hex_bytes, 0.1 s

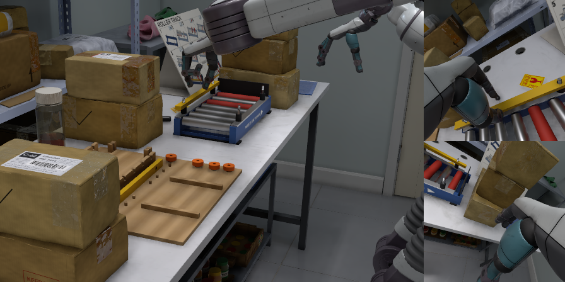R 447 451 2033, 0 100 0, -80 0 60, 119, tips 21 -14 152, 30 130 154, 6 130 155. L -30 486 1872, -3 100 3, 97 4 -25, 15, tips 21 -33 153, 23 -83 155, 9 -54 90. Base. Camera 617, 1 34 94, 100 -3 0

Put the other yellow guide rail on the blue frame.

8008008008008008000008008008008008008008008008006E48237E481C804801DFD800800800800800800800800800800800800
